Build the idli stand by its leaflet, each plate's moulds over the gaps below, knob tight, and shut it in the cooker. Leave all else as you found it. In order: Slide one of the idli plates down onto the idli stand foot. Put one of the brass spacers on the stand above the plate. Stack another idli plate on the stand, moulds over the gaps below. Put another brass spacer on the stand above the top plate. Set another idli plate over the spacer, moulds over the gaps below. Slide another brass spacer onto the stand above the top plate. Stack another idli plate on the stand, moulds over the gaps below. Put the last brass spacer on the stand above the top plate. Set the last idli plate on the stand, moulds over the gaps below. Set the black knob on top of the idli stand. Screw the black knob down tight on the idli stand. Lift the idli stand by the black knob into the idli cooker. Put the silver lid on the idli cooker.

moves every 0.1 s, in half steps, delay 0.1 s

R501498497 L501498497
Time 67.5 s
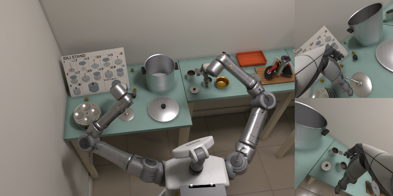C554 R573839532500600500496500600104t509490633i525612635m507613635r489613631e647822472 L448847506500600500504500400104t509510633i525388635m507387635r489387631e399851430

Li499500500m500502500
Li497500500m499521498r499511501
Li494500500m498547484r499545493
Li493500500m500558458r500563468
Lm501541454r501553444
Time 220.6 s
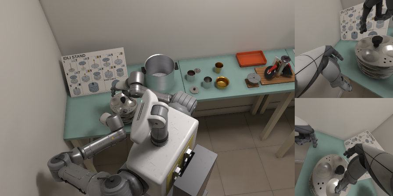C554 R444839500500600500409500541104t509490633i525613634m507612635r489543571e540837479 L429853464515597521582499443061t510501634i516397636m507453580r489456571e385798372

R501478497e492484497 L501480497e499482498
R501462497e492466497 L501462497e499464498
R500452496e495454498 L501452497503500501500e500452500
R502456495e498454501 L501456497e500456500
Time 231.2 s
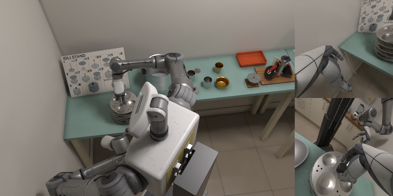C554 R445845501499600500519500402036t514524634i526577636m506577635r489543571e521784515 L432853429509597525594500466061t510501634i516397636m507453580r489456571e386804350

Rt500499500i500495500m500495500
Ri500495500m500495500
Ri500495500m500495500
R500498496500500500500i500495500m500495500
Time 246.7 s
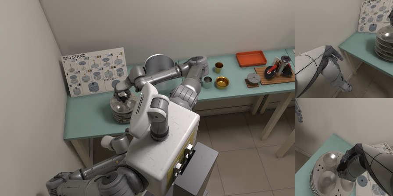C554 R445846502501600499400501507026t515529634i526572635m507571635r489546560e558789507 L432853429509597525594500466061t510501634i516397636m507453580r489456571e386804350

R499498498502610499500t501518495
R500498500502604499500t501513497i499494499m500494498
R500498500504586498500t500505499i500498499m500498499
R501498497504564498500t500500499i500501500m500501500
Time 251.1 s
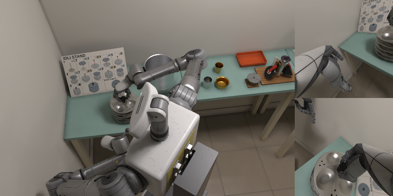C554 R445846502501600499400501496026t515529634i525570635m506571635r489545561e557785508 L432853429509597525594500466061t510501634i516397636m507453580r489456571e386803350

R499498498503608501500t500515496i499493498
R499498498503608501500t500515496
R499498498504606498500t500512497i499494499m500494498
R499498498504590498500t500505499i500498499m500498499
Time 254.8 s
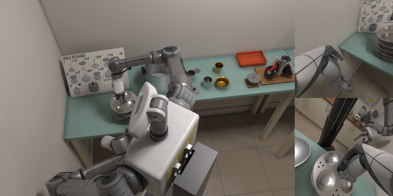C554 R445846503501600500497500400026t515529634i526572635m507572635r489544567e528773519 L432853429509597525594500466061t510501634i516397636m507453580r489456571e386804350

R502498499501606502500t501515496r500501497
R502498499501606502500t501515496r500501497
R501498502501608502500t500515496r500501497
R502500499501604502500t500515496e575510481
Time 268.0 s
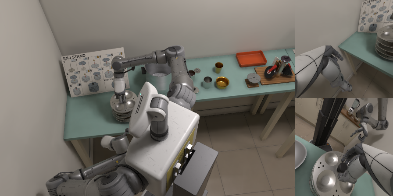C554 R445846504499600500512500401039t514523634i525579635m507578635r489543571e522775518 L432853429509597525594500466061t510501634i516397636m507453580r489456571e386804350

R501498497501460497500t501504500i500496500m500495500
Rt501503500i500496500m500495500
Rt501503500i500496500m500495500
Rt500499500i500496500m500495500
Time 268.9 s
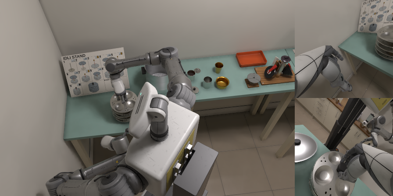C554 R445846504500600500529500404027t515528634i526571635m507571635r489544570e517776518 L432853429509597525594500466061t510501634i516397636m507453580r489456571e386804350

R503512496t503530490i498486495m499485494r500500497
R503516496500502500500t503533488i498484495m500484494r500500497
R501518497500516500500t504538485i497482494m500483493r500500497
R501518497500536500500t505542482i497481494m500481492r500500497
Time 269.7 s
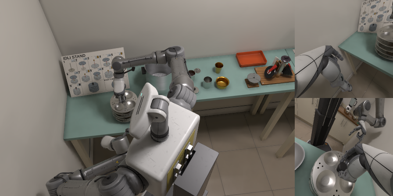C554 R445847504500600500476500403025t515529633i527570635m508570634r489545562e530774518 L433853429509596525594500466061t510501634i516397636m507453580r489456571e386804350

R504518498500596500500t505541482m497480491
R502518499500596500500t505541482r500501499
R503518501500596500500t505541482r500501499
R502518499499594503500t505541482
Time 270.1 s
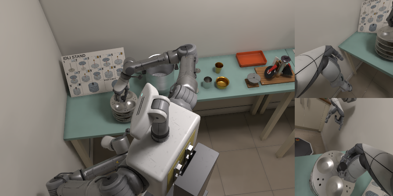C554 R445847504501600501421502438024t515529633i526570634m505569634r489546561e545771517 L433853428509596525594500466061t510501634i516397636m507453580r489456571e386804350

R503516496499578503500t505541482
R503516496499558503500t505541482
R501516497499536503500t505541482
R500516496500518500500t505541482
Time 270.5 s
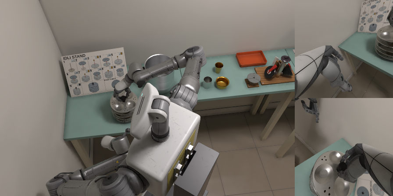C554 R445847504500600500403500475024t515529633i526570634m505568634r489546560e553774514 L433853429509596525594500466061t510501634i516397636m507453580r489456571e386804350

R500516496500508500500t505541482
Rt505541482
Rt505541482
Rt505541482
R504516498500504500500t505541482
R504516498500516500500t505541482
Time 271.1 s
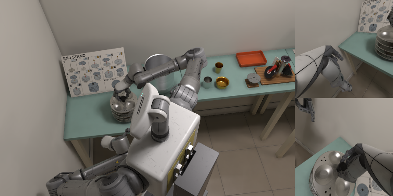C554 R445847504500600500403500477024t515529633i526570634m505568634r489546560e554775514 L433853428509597525594500466061t510501634i516397636m507453580r489456571e386804350

R503516496500534500500t505541482
R503516496500558500500t505541482
R503516496500576500500t505541482
R505516497500584500500t505541482
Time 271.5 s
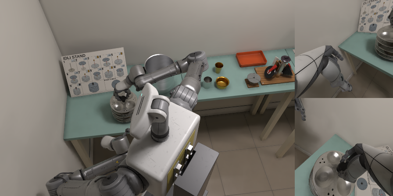C554 R445847504500600500400500504024t515529633i527570634m505568634r489546560e557786508 L433853428509596525594500466061t510501634i516397636m507453580r489456571e386804350

R505516497500586500500t505541482
R503516496500574500500t505540482
R503516496500556500500t505540482
R503516496502532499500t505540482
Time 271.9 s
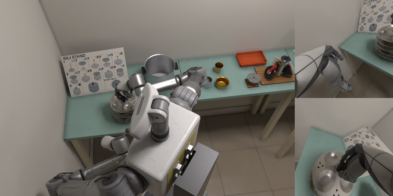C554 R445847504500600500415500553023t515530633i527571635m505568634r489546560e555803499 L432853428509596525594500466061t510501634i516397636m507453580r489456571e386804350

R505516497501516497500t505540482
Rt505540482
Rt505540482
R504516498500504500500t505540482
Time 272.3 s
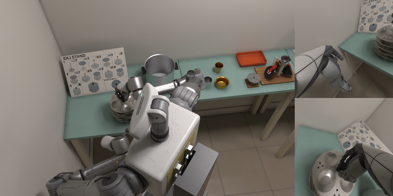C554 R445847504500600500420500560023t515530633i527571635m505569634r489546560e553805498 L432853428509596525594500466061t510501634i516397636m507453580r489456571e386804350

Rt505540482
Rt505540482
Rt505540482
R504512498t505540482
R505510497t505540482
R504502498t505540482
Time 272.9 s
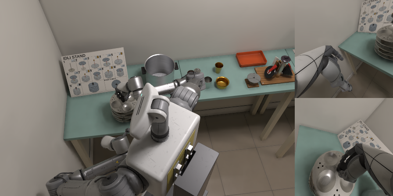C554 R445847504499600500420500560023t515530633i527571635m505569634r489546560e554805498 L432853428509596525594500466061t510501634i516397636m507453580r489456571e386804350

R504496498t505540482
R503488496t505540483
R503478496t505540482
R503470496t505539483
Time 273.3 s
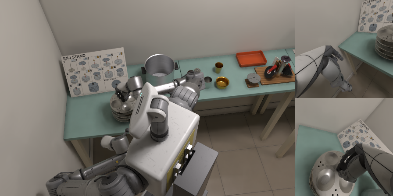C554 R445846504500600500421500561023t515530633i526571635m505569634r489546560e554805498 L432853429509597525594500466061t510501634i516397636m507453580r489456571e386804350

R504462498t504539482
R509444505t504539482
R518430514500502500500t504539482
R528420526t504539482
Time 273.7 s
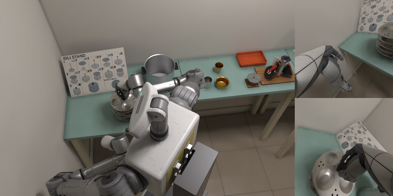C554 R446840505500600500421500562023t515531633i526572635m505569635r489546560e554803499 L432853429509597525594500466061t510501634i516397636m507453580r489456571e386804350

R538420537500502500500t504539482
R545418542502502499500t504539482
R545418542502504499500t504539482
R545416542t504539482
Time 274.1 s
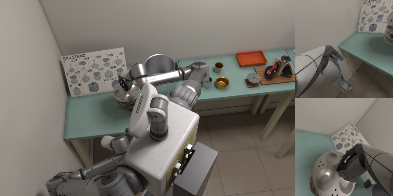C554 R453826512500600500422500563023t515531633i526572635m505569635r489546560e561790504 L432853429509597525594500466061t510501634i516397636m507453580r489456571e386804350

R544416541500502500500t504539482
R544416541500502500500t504539483
R545418542t504539483m501480490
R545418542500504500500t504539483
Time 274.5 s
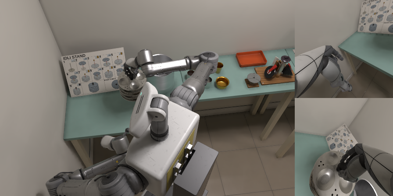C554 R463808522500600500423500564023t515531633i526572635m505569635r489546560e573771507 L432853429509597525594500466061t510501634i516397636m507453580r489456571e386804349

R548418543t504538482
R548422543502504499500t504539482
R550430547t504539482
R554448551502504499500t504539482
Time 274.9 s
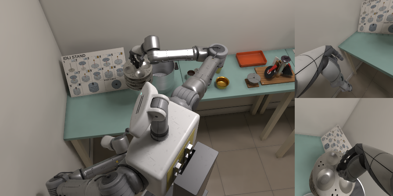C554 R472796531500600499425500566023t515531633i526572635m505569635r489546560e579762505 L432853429509597525594500466061t510501634i516397636m507453580r489456571e386804349

R560468558t504539482
R565486564t504539482
R568494567502502499500t503539482
R570496566502504499500t503538482
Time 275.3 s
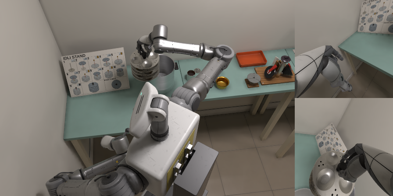C554 R483790543500600499426500567023t515531633i526572635m505569635r489546560e585763501 L432853429509597525594500466061t510501634i516397636m507453580r489456571e386804349

R569496564t503539482
R567498563502504499500t503539482
R562498559t503539482
R548496543t503538483
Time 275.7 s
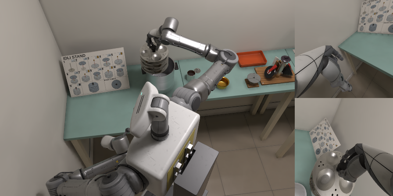C554 R499791559500600500427500569023t515531633i526572635m505569635r489546560e589767496 L432853429509597525594500466061t510501634i516397636m507453580r489456571e386804349

R531494527t503538483
R515492513t503539482
R505490502500502500500t503539482
Rt503538482
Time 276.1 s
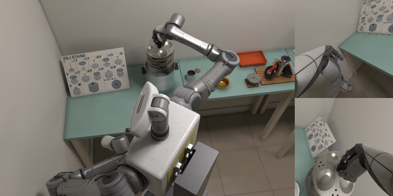C554 R505792566500600500428500569023t515531633i526572635m505569635r489546560e590767496 L432853429509597525594500466061t510501634i516397636m507453580r489456571e386804349

Rt503538483
R502490495t503538483
Rt503538483
Rt503538483
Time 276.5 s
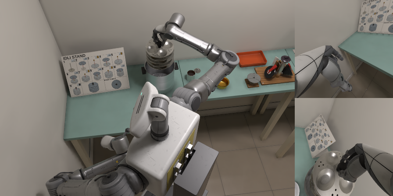C554 R505791566500600500428500569023t515531633i526572635m505569635r489546560e590767496 L432853429509597525594500466061t510501634i516397636m507453580r489456571e386804349

Rt503538483
R499490494t503538483
R498490492t503538483
Rt503538483
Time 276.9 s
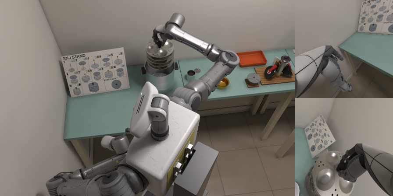C554 R505792565500600500428500569023t515531633i526572635m505569635r489546560e590767496 L432853429509597525594500466061t510501634i516397636m507453580r489456571e386804349

Rt503538483
R502490495t503538483
Rt503538483
Rt503538483
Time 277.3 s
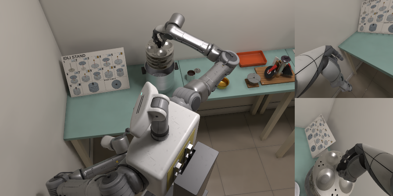C554 R505791565500600500428500569023t515531633i526572635m505569635r489546560e590767496 L432853429509597525594500466061t510501634i516397636m507453580r489456571e386804349

Rt503538483
Rt503538483
Rt503538483
Rt503538483
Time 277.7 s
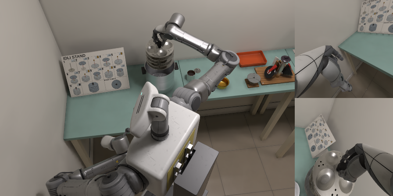C554 R505791565500600500428500569023t515531633i526572635m505569635r489546560e590767496 L432853429509597525594500466061t510501634i516397636m507453580r489456571e386804349

Rt503538483
Rt503538483
R500494496t502538483
R500500496t502538483
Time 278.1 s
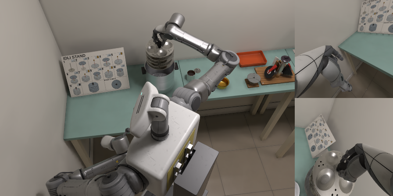C554 R505791565500600500428500569023t515531633i526572635m505569635r489546560e590767496 L432853429509597525594500466061t510501634i516397636m507453580r489456571e386804349

R501518497t502538483
R501536497t502538483
R501558497t502538483
R500570496t502538483
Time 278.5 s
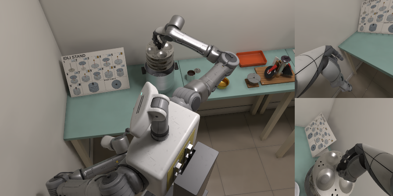C554 R505796566500600499428500569023t515531633i526572635m505569635r489546560e590769495 L432853429509597525594500466061t510501634i516397636m507453580r489456571e386804349

R500580496t502538483
R500580496t502538483
R502580495t502538483
R501580493t502538483
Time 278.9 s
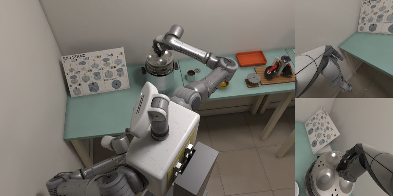C554 R505816566500600499428501569023t515531633i526572635m505569635r489546560e590780491 L432853429509597525594500466061t510501634i516397636m507453580r489456571e386804349

R499582494t502538483
R500580496t502538483
R500570496t502538483
R502558495t502538483
